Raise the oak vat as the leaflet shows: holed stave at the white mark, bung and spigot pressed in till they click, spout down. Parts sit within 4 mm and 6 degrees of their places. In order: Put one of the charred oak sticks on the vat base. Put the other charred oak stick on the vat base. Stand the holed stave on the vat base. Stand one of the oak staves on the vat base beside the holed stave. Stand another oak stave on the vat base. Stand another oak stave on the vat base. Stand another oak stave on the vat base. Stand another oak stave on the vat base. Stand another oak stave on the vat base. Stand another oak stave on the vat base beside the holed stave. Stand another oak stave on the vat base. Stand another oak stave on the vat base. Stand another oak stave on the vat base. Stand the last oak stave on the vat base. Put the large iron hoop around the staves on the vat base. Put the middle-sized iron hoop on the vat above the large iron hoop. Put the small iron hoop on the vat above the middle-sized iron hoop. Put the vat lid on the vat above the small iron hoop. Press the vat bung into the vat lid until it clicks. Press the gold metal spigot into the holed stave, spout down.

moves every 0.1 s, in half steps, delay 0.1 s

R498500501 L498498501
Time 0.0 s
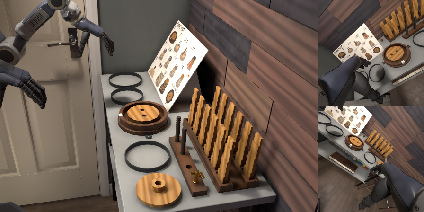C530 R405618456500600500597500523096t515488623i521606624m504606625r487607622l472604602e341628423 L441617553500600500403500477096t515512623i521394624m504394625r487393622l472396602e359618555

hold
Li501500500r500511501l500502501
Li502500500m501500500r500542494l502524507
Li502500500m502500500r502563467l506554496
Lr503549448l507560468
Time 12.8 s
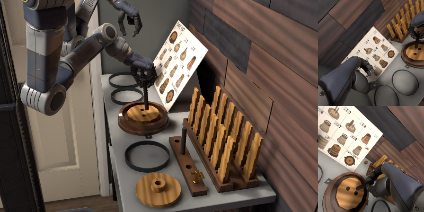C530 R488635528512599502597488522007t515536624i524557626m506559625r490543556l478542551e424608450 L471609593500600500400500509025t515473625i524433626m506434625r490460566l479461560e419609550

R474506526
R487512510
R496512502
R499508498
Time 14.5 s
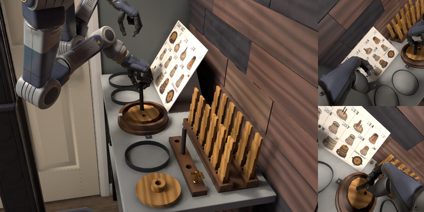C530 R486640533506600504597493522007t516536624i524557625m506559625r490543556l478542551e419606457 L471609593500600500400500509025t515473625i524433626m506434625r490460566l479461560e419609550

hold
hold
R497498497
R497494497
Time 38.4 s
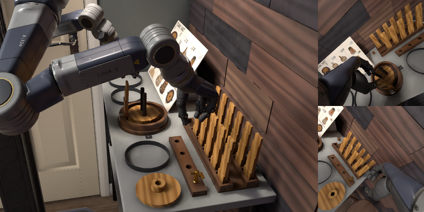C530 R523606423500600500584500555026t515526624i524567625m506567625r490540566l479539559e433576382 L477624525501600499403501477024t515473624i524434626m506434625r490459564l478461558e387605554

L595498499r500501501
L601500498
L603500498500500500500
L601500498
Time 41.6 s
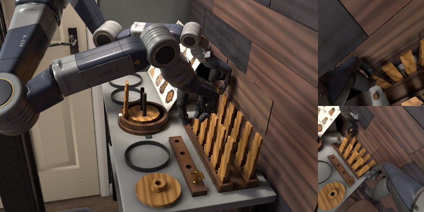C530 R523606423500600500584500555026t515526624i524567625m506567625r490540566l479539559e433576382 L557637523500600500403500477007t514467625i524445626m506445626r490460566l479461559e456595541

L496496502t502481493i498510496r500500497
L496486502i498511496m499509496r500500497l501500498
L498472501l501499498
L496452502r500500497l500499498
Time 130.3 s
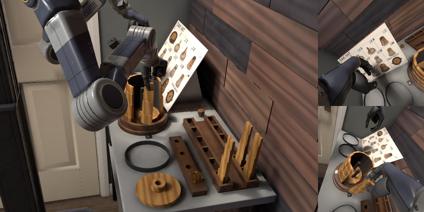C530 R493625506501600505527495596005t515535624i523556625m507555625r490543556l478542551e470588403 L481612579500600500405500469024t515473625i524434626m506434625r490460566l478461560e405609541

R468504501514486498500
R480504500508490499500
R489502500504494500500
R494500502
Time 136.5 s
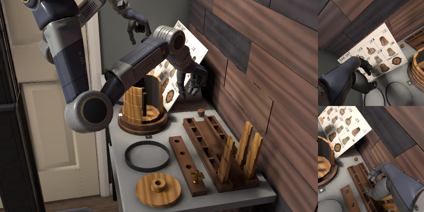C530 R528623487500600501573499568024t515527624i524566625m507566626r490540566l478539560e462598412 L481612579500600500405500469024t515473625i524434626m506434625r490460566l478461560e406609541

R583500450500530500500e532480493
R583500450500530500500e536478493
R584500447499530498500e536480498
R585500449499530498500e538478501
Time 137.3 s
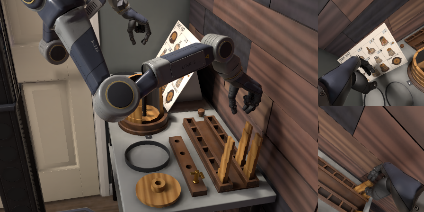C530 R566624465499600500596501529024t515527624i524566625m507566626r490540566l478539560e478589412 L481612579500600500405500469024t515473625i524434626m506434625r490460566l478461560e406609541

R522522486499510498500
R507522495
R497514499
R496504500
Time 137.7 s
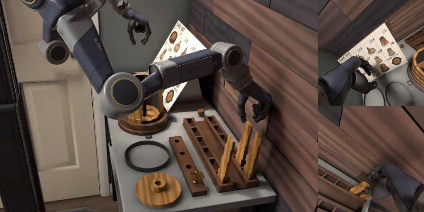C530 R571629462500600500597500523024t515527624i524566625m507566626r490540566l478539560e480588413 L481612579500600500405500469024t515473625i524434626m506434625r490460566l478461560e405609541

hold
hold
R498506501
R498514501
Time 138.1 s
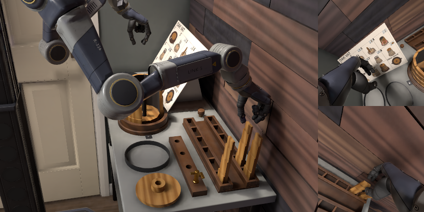C530 R571630462500600500597500523024t515527624i524566625m507566626r490540566l478539560e480588414 L481612579500600500405500469024t515473625i524434626m506434625r490460566l478461560e405609541

R498522501
R498528501t500504500i500496500m499495500
R497526503t500505500i500495500m499494500
R496518502t500505500i500495500m500494500
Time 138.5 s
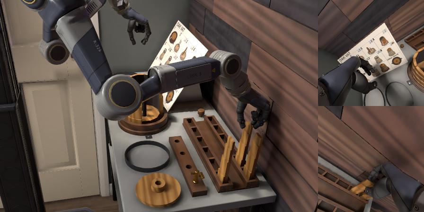C530 R571635462500600500597500523020t515529624i524564625m506564626r490540566l478539560e479589415 L481612579500600500405500469024t515473625i524434626m506434625r490460566l478461560e406609541

R498508501t500504500i500495500m500494500
Rt500504500i500495500m500494500
Rt500504500i500495500m500494500
Rt500504500i500495500
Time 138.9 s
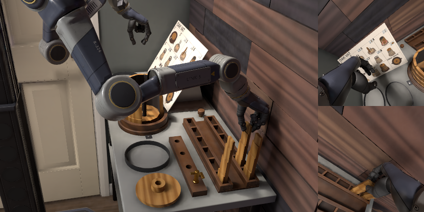C530 R571637462500600500597500523008t515534624i524558626m506557626r490540566l478539560e478590415 L481612579500600500405500469024t515473625i524434626m506434625r490460566l478461560e406609541

Rt500499500i500494500m500500499
Rt501506498i499498499m500496498
Rt501513496i499496498m499493497r500500498l501501498
R497496499t502520493i498494497m499491496r500500497
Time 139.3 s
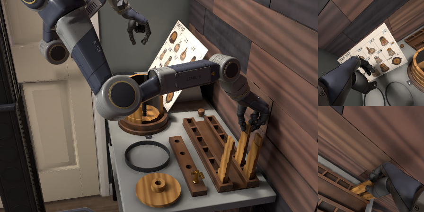C530 R571637462500600500597500523006t515534625i524555626m507555626r490540566l479539559e478590415 L481612579500600500405500469024t515473625i524434626m506434625r490460566l478461560e406609541

R498486501i498493497l501500497
R496472502i498492497m500491496r500500497l500500498
R494452502500498500500r500500497l500500498e510486487
R492440506500494500500r500500497l500500498e513480484
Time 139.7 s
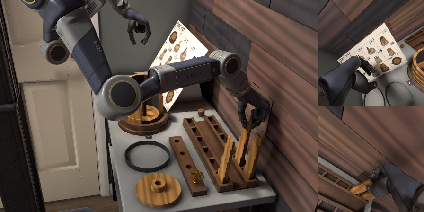C530 R571633462500600500597500523005t515535624i523556626m507555626r490540562l479540556e479590415 L481612579500600500405500469024t515473625i524434626m506434625r490460566l478461560e406609541

R481452517500482500500r500500497l500501498
R470474526500470500500
R463490531500466500500r500501497l500501498
R462496533500464500500
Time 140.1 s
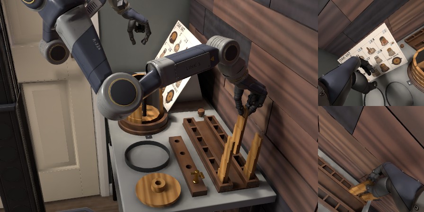C530 R566625466500600500592500539005t515536624i523556626m507555626r490540559l479541554e479587412 L481612579500600500405500469024t515473625i524434626m506434625r490460566l478461560e405609541

R464498533500462500500
R464498533500462500500r499501499l500501498
R462498533500464500500
R462498533501464502500e502494495
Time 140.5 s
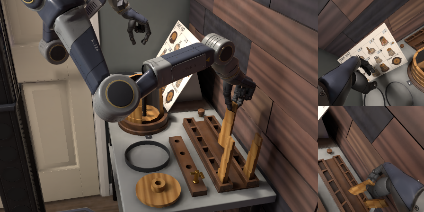C530 R558625474501600499578500563005t515536624i523556626m507555626r490542557l478542551e478588411 L481612579500600500405500469024t515473625i524434626m506434625r490460566l478461560e405609541

R461498532501464502500t501517494r500502499e507492495
R461500532500462500500e506494498
R461500532500462500500
R462498533500464500500
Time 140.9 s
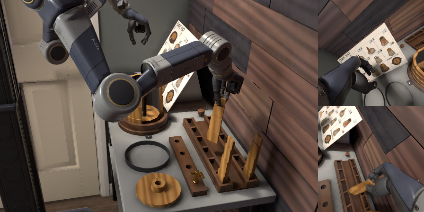C530 R550625481501600499557500582005t515535624i523556626m507555626r490543556l478542551e478587410 L481612579500600500405500469024t515473625i524434626m506434625r490460566l478461560e405609541

R462498533501464502500
R461498532501464502500
R463498531500464500500
R461498532500462500500
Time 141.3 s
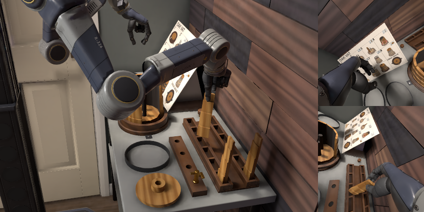C530 R542625488500600500532500595005t515535624i523556626m507555626r490543556l478542551e480586411 L481612579500600500405500469024t515473625i524434626m506434625r490460566l478461560e405609541

R461498532500462500500
R460498530500464500500e517490510
R461498532501464502500e520490511
R461500532501464502500e520490517
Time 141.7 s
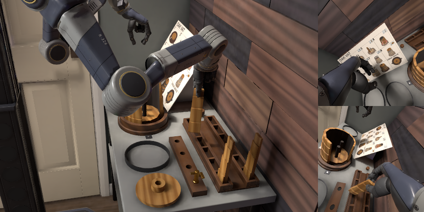C530 R534625495501600500503500600005t515535624i523556626m507555626r490543556l478542551e483585413 L481612579500600500405500469024t515473625i524434626m506434625r490460566l478461560e405609541

R461500532500464500500
R460498530500464500500
R460498530500464500500
R462498529500464500500
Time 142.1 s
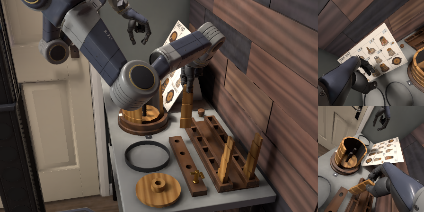C530 R526625502500600500475500597005t515535624i523556626m507555626r490543556l478542551e488583417 L481612579500600500405500469024t515473625i524434626m506434625r490460566l478461560e405609540

R462498529500462500500
R462498529501462502500
R462500529501464502500
R464500528501464502500
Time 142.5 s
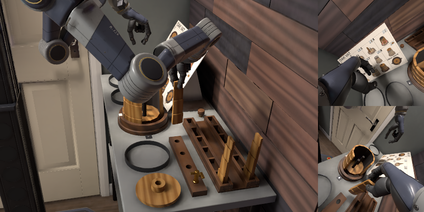C530 R518625509500600500449500586005t515535624i523556626m507555626r490543556l478542551e492581424 L481612579500600500405500469024t515473625i524434626m506434625r490460566l478461560e405609540

R468500527503464503500e523486534
R473500522504466505500e521486534
R476502521505466507500e516490539
R482504519508466509500e513490542
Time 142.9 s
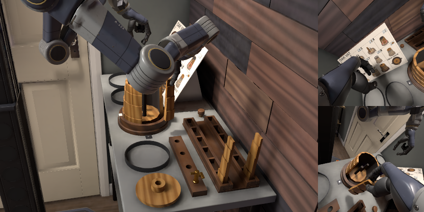C530 R511625514497600502427496569005t515535624i523556626m507555626r490543556l478542551e496579431 L481612579500600500405500469024t515473625i524434626m506434625r490460566l478461560e406609541

R485506515509468511500
R487504514509470511500
R489502511506478508500t500517494i499492497m498490495
R493502505505486507500
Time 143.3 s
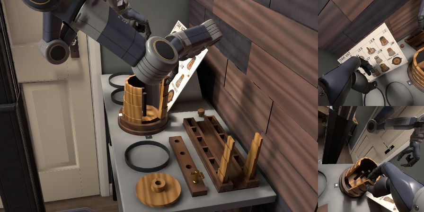C530 R508626518488599507414486549005t515535624i523556626m507555626r490543556l478542551e499577440 L481612579500600500405500469024t515473625i524434626m506434625r490460566l478461560e405609541

R496500502503490503500
R496500500501494502500
hold
hold
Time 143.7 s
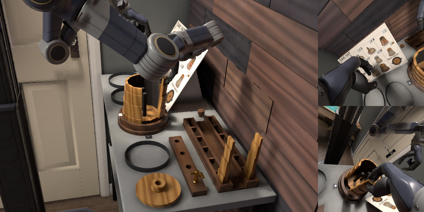C530 R507627519484599507411483543004t515535624i524555626m505555626r490543556l478542551e499576444 L481612579500600500405500469024t515473625i524434626m506434625r490460566l478461560e405609540

hold
R496502506506486500500
R496504510509474501500
R496506510506478500500
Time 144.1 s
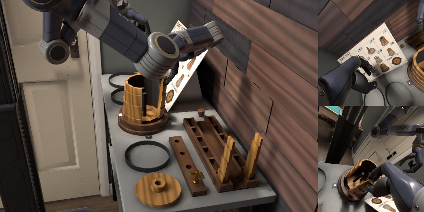C530 R507627520484598509409482536004t515535624i524555626m505555626r490543556l478542551e499576446 L481612579500600500405500469024t515473625i524434626m506434625r490460566l478461560e405609540

R497506508502486499500
R502506504
R504504500500496500500
R506502498
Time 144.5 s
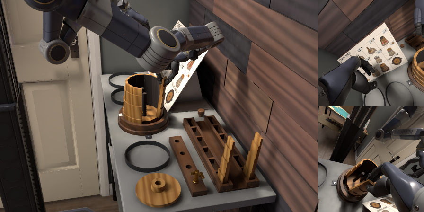C530 R507629522483598509406481527004t515535624i524555626m505555626r490543556l478542551e500574452 L481612579500600500405500469024t515473625i524434626m506434625r490460566l478461560e405609541

R506502498500498500500
R506504498500498500500
R504504498499498498500
R486506504498498490500
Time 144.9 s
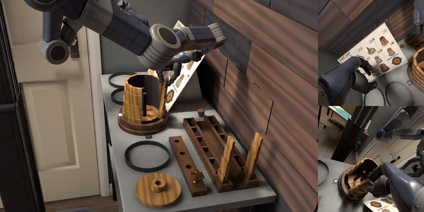C530 R509630522482598509405481525004t515535624i524555626m505555626r490543556l478542551e500573454 L481612579500600500405500469024t515473625i524434626m506434625r490460566l478461560e405609540

R470508506495498483500
R476504504496500486500
hold
hold
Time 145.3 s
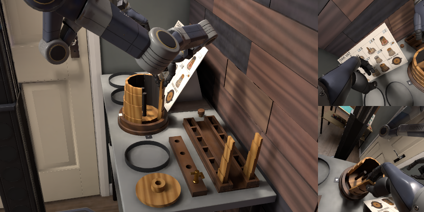C530 R506631523491599506404490525004t515535624i524555626m505555626r490543556l478542551e500575452 L481612579500600500405500469024t515473625i524434626m506434625r490460566l478461560e405609540

hold
R496502500499498498500
R490506502498498496500e502496499
R484512503499498492500
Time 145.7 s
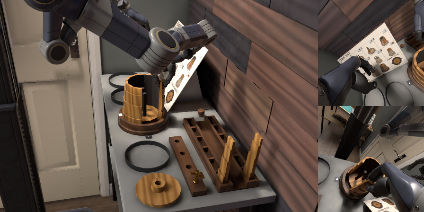C530 R505632523492600506403491524004t515535624i524555626m505555626r490543556l478542551e500575452 L481612579500600500405500469024t515473625i524434626m506434625r490460566l478461560e405609541

R484514503498498490500
R486512502499498492500
R490510502498500494500t500513496i499494498m500493497
R494506500498500496500t500504499i500498499m500498499
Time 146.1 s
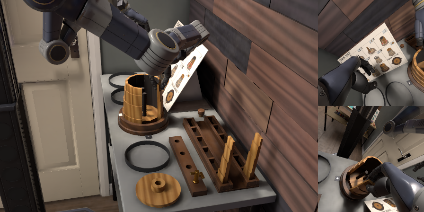C530 R503635524498600504403497523004t515535624i524555626m505555626r490543556l478542551e499576451 L481612579500600500405500469024t515473625i524434626m506434625r490460566l478461560e406609541

Rt500499500i500501500m500501500
Rt500498500i500502500m500502500
Rt500497500i500503500m500503500
Rt500497500i500504500m500504500
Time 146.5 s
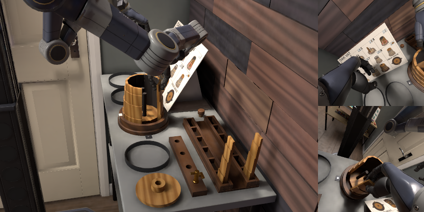C530 R502636524499600504403499523009t514533624i524557626m505557626r490543556l478542551e499576451 L481612579500600500405500469024t515473625i524434626m506434625r490460566l478461560e406609541

Ri500504500m500504500
Rt501500500m500504500r500499502l500499501
R497496499t501499500i500504500m500505500r500498506l501498505
R497486499t500497500i500505500m501506499r500498504l500498504
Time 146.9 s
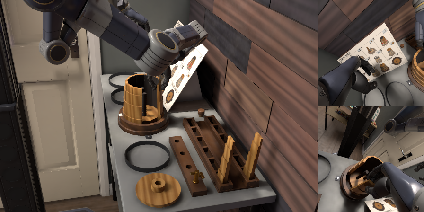C530 R502636524499600504403498523016t515531624i524561626m505562626r490543557l478541551e499576451 L481612579500600500405500469024t515473625i524434626m506434625r490460566l478461560e406609541

R499474498r500498506l501499506
R500454496500502500500r500499505
R501440491500506500500t500499500l501500504
R508452479500518500500r500500502e507490466
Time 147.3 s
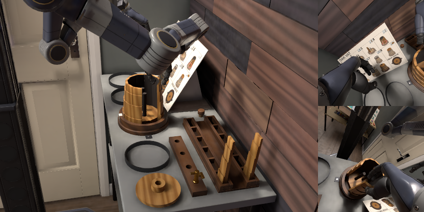C530 R503628524499600504403499524023t515528624i524566626m506567625r490540564l479539558e500575450 L481612579500600500405500469024t515473625i524434626m506434625r490460566l478461560e406609541

R516472467498530501500e500500450
R520488461499534503500e493510447
R522498460501536502500e486516445
R523500462500536500500
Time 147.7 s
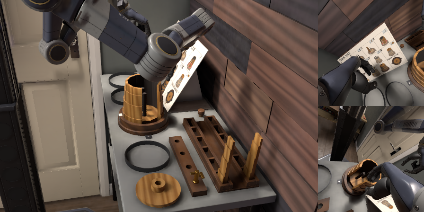C530 R507623517499600503411498545024t515528624i524566626m506567625r490540566l479539560e500575440 L481612579500600500405500469024t515473625i524434626m506434625r490460566l478461560e405609541

R521500463497536499500
R520500461498536501500
R522500460500536500500
R520500461500536500500
